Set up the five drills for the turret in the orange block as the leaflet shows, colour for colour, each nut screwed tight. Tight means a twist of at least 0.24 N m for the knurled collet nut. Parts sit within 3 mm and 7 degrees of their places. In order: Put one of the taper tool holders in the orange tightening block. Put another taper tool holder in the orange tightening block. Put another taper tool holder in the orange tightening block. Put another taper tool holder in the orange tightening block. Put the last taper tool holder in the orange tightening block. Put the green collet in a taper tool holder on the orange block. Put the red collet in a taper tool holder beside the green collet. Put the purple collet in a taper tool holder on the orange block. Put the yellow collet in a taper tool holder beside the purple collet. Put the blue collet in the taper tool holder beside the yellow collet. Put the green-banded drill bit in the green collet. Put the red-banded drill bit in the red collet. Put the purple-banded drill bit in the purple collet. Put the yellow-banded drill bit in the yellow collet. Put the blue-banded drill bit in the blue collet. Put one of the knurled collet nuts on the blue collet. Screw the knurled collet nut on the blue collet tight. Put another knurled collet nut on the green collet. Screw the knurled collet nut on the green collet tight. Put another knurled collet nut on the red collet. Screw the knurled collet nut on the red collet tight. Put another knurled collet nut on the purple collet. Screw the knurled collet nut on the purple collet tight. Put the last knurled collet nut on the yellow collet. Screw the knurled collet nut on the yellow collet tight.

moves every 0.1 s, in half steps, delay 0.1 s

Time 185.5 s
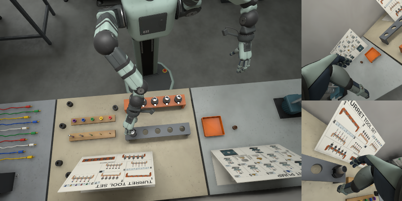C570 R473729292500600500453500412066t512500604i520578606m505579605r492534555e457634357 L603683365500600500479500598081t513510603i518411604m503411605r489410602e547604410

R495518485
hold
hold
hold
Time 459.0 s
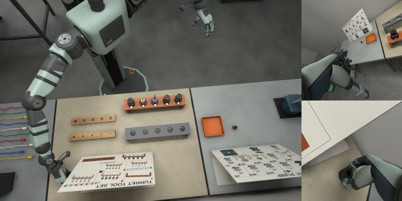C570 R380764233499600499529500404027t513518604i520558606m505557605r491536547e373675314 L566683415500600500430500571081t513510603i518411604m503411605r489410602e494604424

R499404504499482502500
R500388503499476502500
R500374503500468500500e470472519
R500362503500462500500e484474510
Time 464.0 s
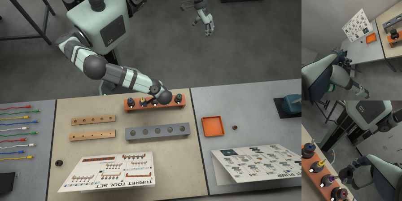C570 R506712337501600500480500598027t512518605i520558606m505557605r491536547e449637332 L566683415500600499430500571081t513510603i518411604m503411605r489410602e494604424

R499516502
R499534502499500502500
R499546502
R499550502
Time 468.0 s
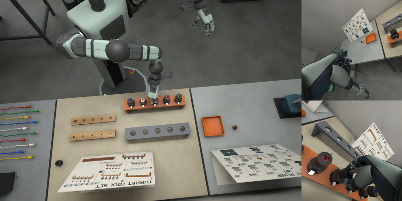C570 R505733337500600500482500402027t512518604i521558605m505557605r491536547e467641353 L566683415500600499430500571081t513510603i518411604m503411605r489410602e494604424

R499500502500504500500t502507499i499496499m500497499
R502502501500508500500t499500500i501500500m500501500e508504512
R503502503t499500500i501500500e507498517
R502502504501496498500t500499500i500501500m500501500e502492513
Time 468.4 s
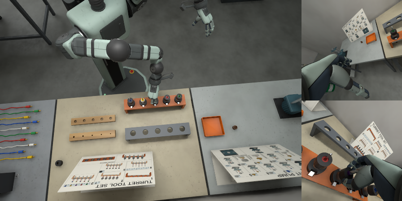C570 R506734337500600499479499402029t511517604i521559605m505558606r491536547e467642354 L566683415500600499430500571081t513510603i518411604m503411605r489410602e494604424

R500502503501488498500i500501500e497492503
R499500502500486500500t501498500i500501500m500501500
R497500500500474500500t500496500i500503500m500503500
R497498500500454500500t500498500i500504500
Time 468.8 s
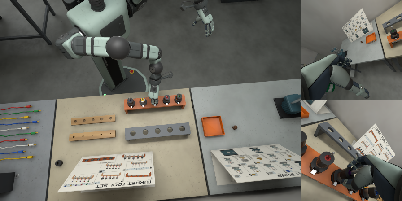C570 R506734337500600500487500401032t512516604i522561605m505561606r491536547e467640355 L566683415500600499430500571081t513510603i518411604m503411605r489410602e494604424

R496498499500430500500i500502500e468474461
R496498499500412500500i499501500m500502500r500499503
R494500500501400498500r500499504e444462446
R494498500501396498500t501500500r500499504
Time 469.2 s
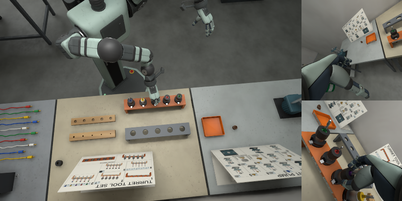C570 R506734337500600500539500408037t512514604i521564605m505564606r491535548e461634349 L566683415500600499430500571081t513510603i518411604m503411605r489410602e494604424

R496498502501398498500m501500499r500499505
R497498500501402498500r500499504
R496498499501402498500r500500504
R496498499501400498500r500500502
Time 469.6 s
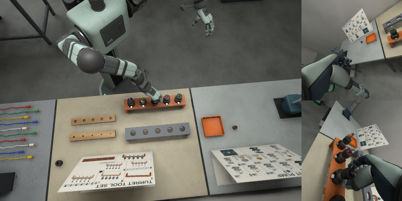C570 R506734337500600500590500457037t513514604i520564605m505564605r492534554e446630334 L566683415500600499430500571081t513510603i518411604m503411605r489410602e494604424

R498498499501400498500
R498500499500396500500
R500500500500394500500
R500500500501394498500
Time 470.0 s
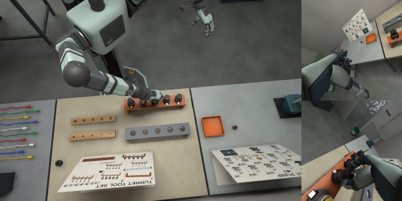C570 R505734337500600499596500527037t513514604i520564605m506564605r492534555e435633324 L566683415500600499430500571081t513510603i518411604m503411605r489410602e494604424

R497500500501396498500
R497498500500394500500
R497498500500394500500
R497500500500394500500
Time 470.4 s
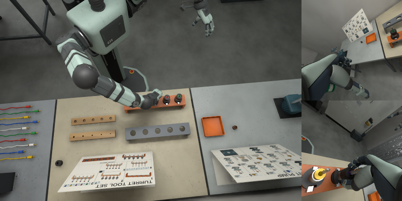C570 R506734337501600499551500586037t513514604i520564605m506564605r492534555e440639324 L566683415500600500430500571081t513510603i518411604m503411605r489410602e494604424

R497500500500400500500
R497498503500418500500
R497498503500440500500
R496500502499468502500
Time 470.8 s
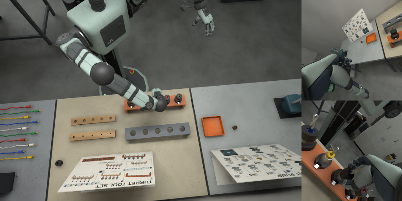C570 R506734337501600500488500599037t513514604i520564605m506564605r492534555e453646330 L567683415500600499430500571081t513510603i518411604m503411605r489410602e494604424

hold
hold
hold
hold
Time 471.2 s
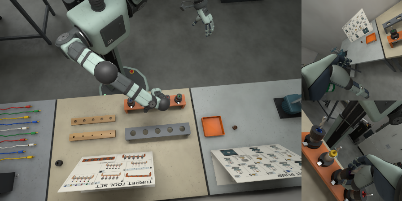C570 R506734337501600500479501598037t513514604i520564605m506564605r492534555e456648333 L566683415500600499430500571081t513510603i518411604m503411605r489410602e494604424

R499498502500504500500t500501500i499499500
Rt500504500i499495500m500496500
R497498500500506500500t500505500
R496498502500512500500i500495500m500496500
R496498502500524500500t500504500i500495500m500496500
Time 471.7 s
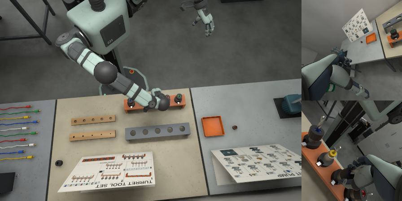C570 R506734337501600500482501598031t513517604i520560605m506561605r492534555e455647332 L566683415500600499430500571081t513510603i518411604m503411605r489410602e494604424

R497498500500540500500i500498500m500499500
R497498500501568498500t501510498i500496499m500496499r500500498
R499500502501592498500t502516496i499493498m499493498e435474459
R499498502500606500500t503517496r500500497
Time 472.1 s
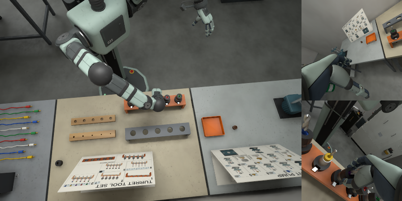C570 R506734337501600500512500599029t512518605i520558606m506561605r492534555e450644329 L566683415500600499430500571081t513510603i518411604m503411605r489410602e494604424

R499498502500606500500t503518495i499491497m499491497
R499498502498606499500t503517496i499491498r500500498
R499498502498608499500r500500498
R499498502500608500500r500500498
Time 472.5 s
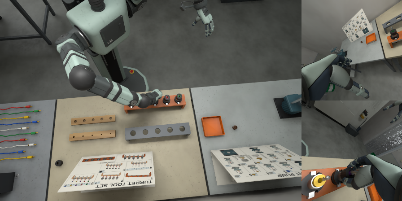C570 R505734337501600500577500564026t512520604i521558605m505560605r492534552e436637322 L566683415500600499430500571081t513510603i518411604m503411605r489410602e494604424

R499498502500606500500
R499498502499604502500i498490497r500501498e529480528
R499500502499600502500
R499500502500598500500
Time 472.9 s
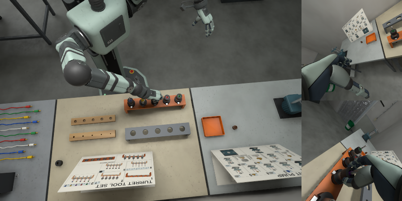C570 R505734337500600500600500493026t512520604i521558606m505560605r492534550e436632325 L566683415500600499430500571081t513510603i518411604m503411605r489410602e494604424

R499500502499598502500r500501498
R499500502499600502500
R500500500499606502500
R500500500499608502500
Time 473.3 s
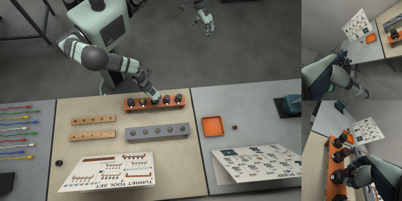C570 R506734337500600501572500430026t513520604i520558605m504560605r491536547e451630339 L566683415500600499430500571081t513510603i518411604m503411605r489410602e494604424

R497498500499608502500
R497498500497598500500t501514496i498492498m501492498r500501500
R497498500498580499500t501512497m501493498
R496498502500554500500i499493498m501494498
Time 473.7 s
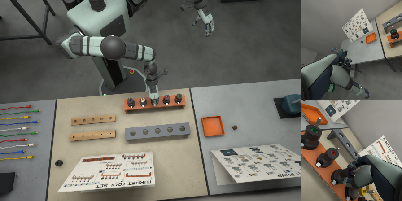C570 R506734337500600500506500400027t513520604i520558605m505560605r491536547e465637353 L567683415500600499430500571081t513510603i518411604m503411605r489410602e494604424

R496498502500524500500i499493499
hold
Rt502513497
Rt502512497
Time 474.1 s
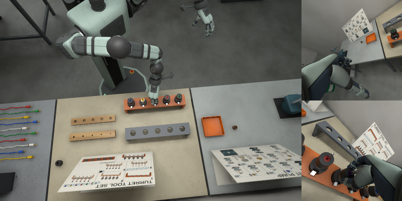C570 R506734337501600500481500402027t513520604i520558606m506560605r491537547e467640356 L566683415500600499430500571081t513510603i518411604m503411605r489410602e494604424

R497500500500502500500t501506499i499496499m500497499
R497500500500508500500t499500500i500500499m500500501
R497498500500506500500t500499500i500501500m500501500
R496498502500496500500i500501500
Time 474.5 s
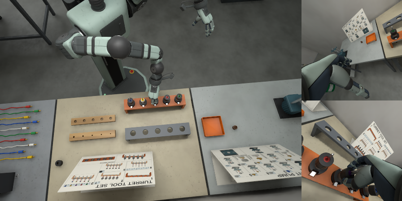C570 R506734337500600500479500402029t512518605i520559605m506561606r491537547e468641356 L566683415500600499430500571081t513510603i518411604m503411605r489410602e494604424

R496498502500488500500t500499500i500501500m500501499
R497500500500486500500t500498500i500501500m500501500e495500488
R497500500501474498500t500496500i500504500m500504500
R497500500501456498500
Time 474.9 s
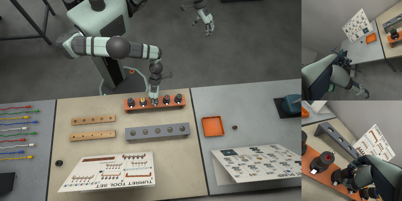C570 R506734337500600500487500401033t513517605i520561606m506563605r491537547e467640355 L566683415500600499430500571081t513510603i518411604m503411605r489410602e494604424

R497498500500432500500t500498500m500502500r500499502
R497498500500410500500m500499500r500498505
R494498500500398500500r500498505
R494498500501396498500r500499505
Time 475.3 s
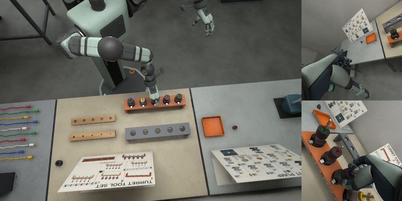C570 R506734337500600500539500408038t512514605i520564606m506565605r492535550e461634350 L567683416500600499430500571081t513510603i518411604m503411605r489410602e494604424

R496498499501398498500m499500500r500499504
R497498500501402498500
R497498500501404498500
R497498500501402498500
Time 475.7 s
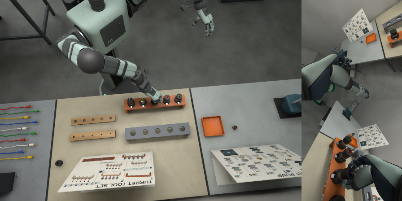C570 R506734337500600499590500456038t512514605i520564606m505564605r492534555e446630335 L566683415500600499430500571081t513510603i518411604m503411605r489410602e494604424

R498498499501398498500
R498498499501396498500e462532459
R498498499501394498500
R498500499501394498500
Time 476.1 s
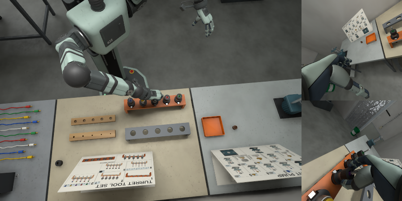C570 R505734337500600499596500527038t512514605i520564606m505564605r492534555e434634323 L566683415500600499430500571081t513510603i518411604m503411605r489410602e494604424

R497500500500394500500
R497500500500394500500
R499498502500394500500
R499498502500394500500
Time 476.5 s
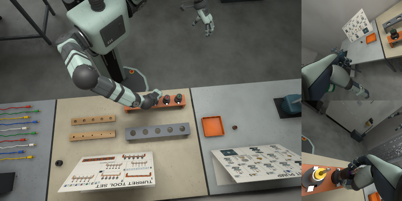C570 R505734337501600499551500586038t512514605i520564606m505564605r492534555e440639324 L566683415500600499430500571081t513510603i518411604m503411605r489410602e494604424

R499500502500402500500
R497500500500418500500
R496498502500440500500
R496498502500470500500
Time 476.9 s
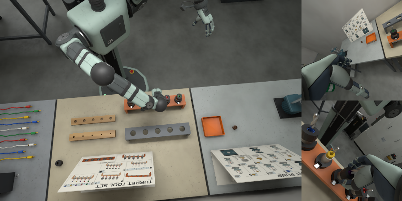C570 R506735337501600500488500599038t512514605i520564606m505564605r492534555e453646330 L567683415500600499430500571081t513510603i518411604m503411605r489410602e494604424

hold
hold
hold
hold
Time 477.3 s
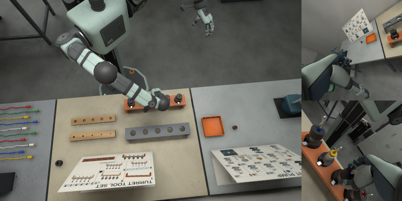C570 R506734337501600500480500598038t512514605i520564606m505564605r492534555e456648332 L566683415500600499430500571081t513510603i518411604m503411605r489410602e494604424

R499500502500502500500t500501500i499498500m500499500
R499498502500504500500t500505500i499495500m500495500
R496498502500506500500i500494500
R496498502500510500500t500505500i500494500m500495500
R497498500500524500500t500499500i500499500m500495500
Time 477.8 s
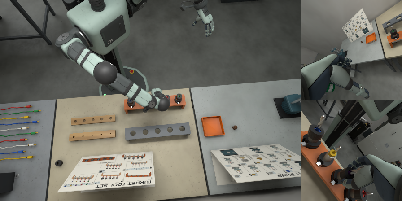C570 R506734337501600500482500598031t512517605i520561606m505561605r492534555e455647332 L566683415500600499430500571081t513510603i518411604m503411605r489410602e494604424

R497498500500540500500t501504499i500497499m500498499
R497500500500568500500t502511498i499495499m500496499r500500499
R497500500500592500500t502514497i499494498m500495498r500500497
R497498500500606500500e430470462
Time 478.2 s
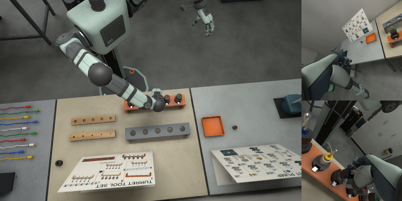C570 R506735337501600500512500599028t512518604i520559605m505559605r492534555e450644328 L566683415500600499430500571081t513510603i518411604m503411605r489410602e494604424

R496498502500608500500i499493499m500493498
R499498502500608500500t502513497i499492499r500500498
R499498502500608500500t502515496i499491498m500491497r500500498
R499498502500606500500t503517496r500500498
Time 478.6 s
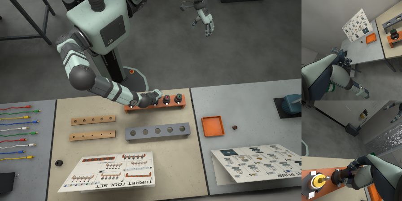C570 R505735337500600500577500563027t512519604i520558606m505560605r492534552e436638322 L566683415500600499430500571081t513510603i518411604m503411605r489410602e494604424

R499498502499606502500r500500498e502480513
R499498502499604502500i499491498m499490497r500501498
R499500502497600500500r500501498
R499500502497598500500
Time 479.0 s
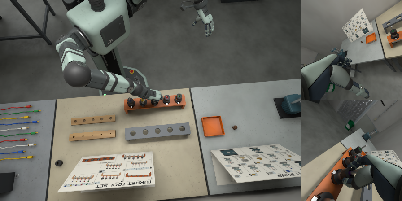C570 R506734337500600500600500493027t512520604i520558605m505560605r492534549e436633325 L566683415500600500430500571081t513510603i518411604m503411605r489410602e494604424

R499498502499598502500
R499500502500600500500t502516496r500501499
R499500502500604500500
R499500502499608502500
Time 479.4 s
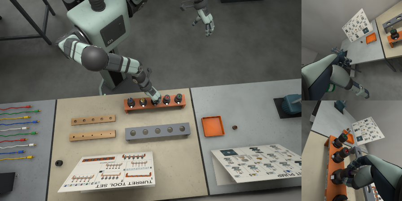C570 R506734337501600500572500430027t513520604i521558606m505559605r492535548e451630339 L567683415500600499430500571081t513510603i518411604m503411605r489410602e494604424

R500500500499608502500e566544561
R497498500499598502500t501514496i498492498m500492497r500501499
R497498500500580500500t502516496
R496500502500552500500t502517496i499491498m500491497
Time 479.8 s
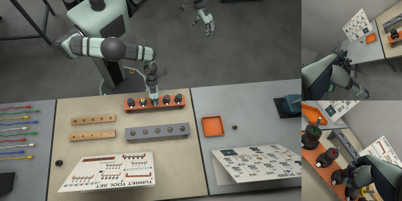C570 R506734337501600500506500400027t512519604i520558606m505559605r492536547e464637352 L567683415500600499430500571081t513510603i518411604m503411605r489410602e494604424

R497498503500524500500t502512498i499494499m500494498
hold
hold
Rt501511497i499493498
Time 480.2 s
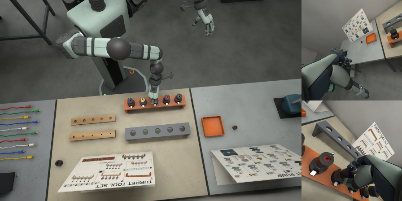C570 R506734337501600500481500402027t513519605i520559606m505559605r492537546e467641355 L566683415500600499430500571081t513510603i518411604m503411605r489410602e494604424

R497500500500504500500t500505499i500497499m500497499
R497500500500508500500t500499500i501500500m500499500
R496498502500502500500i500501500m500501500
R496498502500492500500
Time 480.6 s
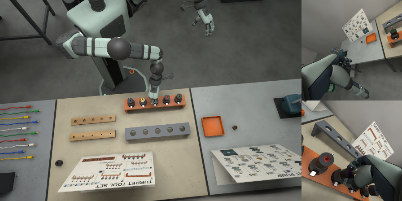C570 R506734337500600500479500402029t512518605i520559606m505560606r492537546e468641355 L566683415500600499430500571081t513510603i518411604m503411605r489410602e494604424

R497500500500488500500t500499500i499501500m500501500
R497500500500484500500t500498500i499501500m500501500
R497498500500466500500t500495500i500505500m500505500r500500501
R497498500500444500500t500497500m500504500r500499504
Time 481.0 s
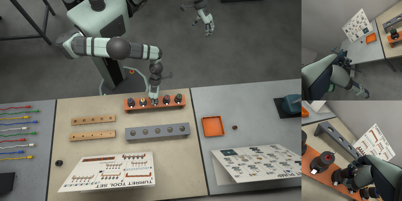C570 R506735337500600500486500401032t513517605i520561606m505562606r492537546e467640355 L566683415500600499430500571081t513510603i518411604m503411605r489410602e494604424

R496498499501422498500i500503500m500501500r500499504
R496498499501406498500i500500499r500499504
R494498500501398498500r500499504e436470433
R496498502501396498500i500499500r500499504
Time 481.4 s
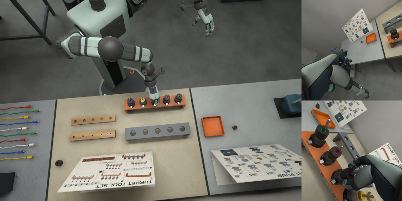C570 R506734337500600500538500407038t512514605i520565606m505565606r492535550e460633348 L567683415500600499430500571081t513510603i518411604m503411605r489410602e494604424

R497498500501400498500r500499504
R497498500500402497500
R497498500500402497500
R497498500500400500500
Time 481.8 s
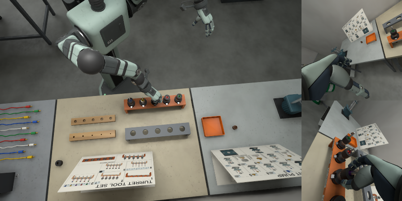C570 R506734337500600500589500455037t512514605i520564605m505564606r492534555e444630332 L566683415500600499430500571081t513510603i518411604m503411605r489410602e494604424

R498498499500398500500
R498500499501394498500
R498500499501394498500
R498500499500394500500
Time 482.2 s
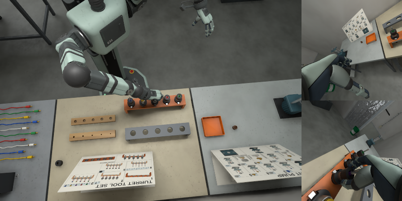C570 R506734337500600499597500526037t512514605i520564606m505564606r492534556e434635323 L566683415500600499430500571081t513510603i518411604m503411605r489410602e494604424

R497500500500394500500
R499500502500396500500
R499500502500396500500
R497498500500396500500
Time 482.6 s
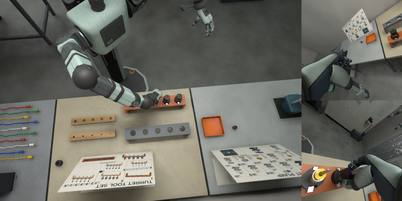C570 R506735337501600499552500585037t512514605i520564606m505564606r492534556e442640324 L566683415500600499430500571081t513510603i518411604m503411605r489410602e494604424

R496498502502408501500
R496498502502424501500
R497498503500452500500
R497500500499478502500
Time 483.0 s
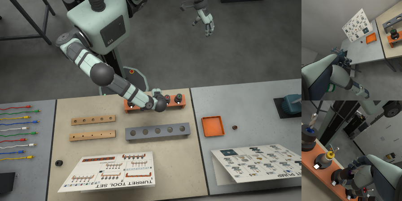C570 R506735337501600500489500599037t512514605i520564606m505564606r492534556e454647331 L566683415500600499430500571081t513510603i518411604m503411605r489410602e494604424

hold
hold
R496498502500504500500t500501500i500499500m501498500
R497498503500506500500t500505500i500495500m501495500
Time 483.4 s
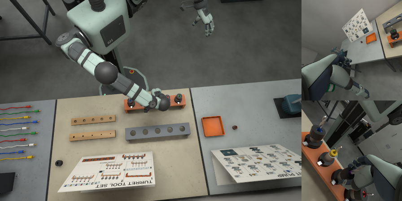C570 R506735337500600500479500598037t512514605i520564606m505564606r492534556e456648332 L566683415500600499430500571081t513510603i518411604m503411605r489410602e494604424

R499498502498508499500i500494500m500494500
R499498502498510499500t500505500i500494500m500494500
R497498500500522500500t500501500m500499499
R497498500501540498500t501507499i500497499m500496498r500500499
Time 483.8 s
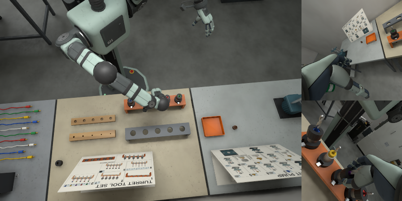C570 R506735337501600499485501599030t512517605i520559606m505560606r492534556e455647332 L566683415500600499430500571081t513510603i518411604m503411605r489410602e494604424

R497500500501570498500t502514497i499495498m500493497r500500497
R497500500500594500500t502519495i499492498m499491497e435472459
R497498500500606500500t502517495
R496498502500606500500t502517495i498491498m500490497r500500498
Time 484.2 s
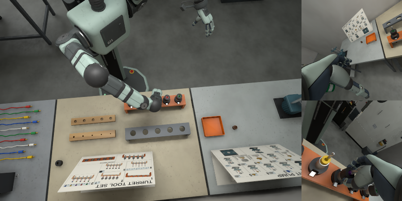C570 R506735337501600500530500595027t512519604i520559605m505559605r492534553e446643326 L566683415500600499430500572081t513510603i518411604m503411605r489410602e494604424

R497498503500606500500i498490498m500490497r500500498
R499498502500608500500r500500498
R499498502500608500500
R499498502500606500500r500500498e502480513
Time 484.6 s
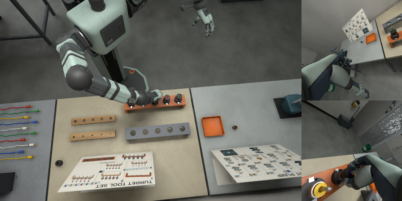C570 R506735337500600500588500547026t512520604i520558606m505559605r492534551e434637322 L566683415500600499430500571081t513510603i518411604m503411605r489410602e494604424

R499498502499604502500
R499498502499600502500
R499498502499596502500r500501498
R499498502499594502500e581494568
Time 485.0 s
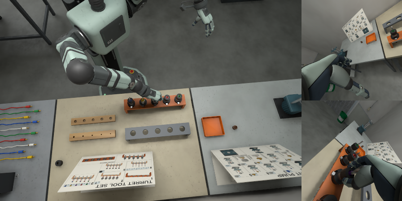C570 R506735337500600500597500475026t512520604i520559606m505559605r492534549e439632327 L566683415500600500430500571081t513510603i518411604m503411605r489410602e494604424

R499500502499598502500
R499500502499604502500
R499498502499606502500r500501499
R499498502499608502500
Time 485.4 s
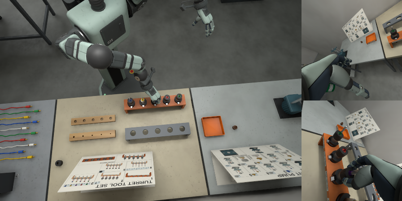C570 R506735337500600501559500419026t512519604i520558606m505559605r492535548e455632342 L566683415500600499430500571081t513510603i518411604m503411605r489410602e494604424

R499498502497600500500
R497498500500584500500
R496498502500556500500
R497498503500526500500
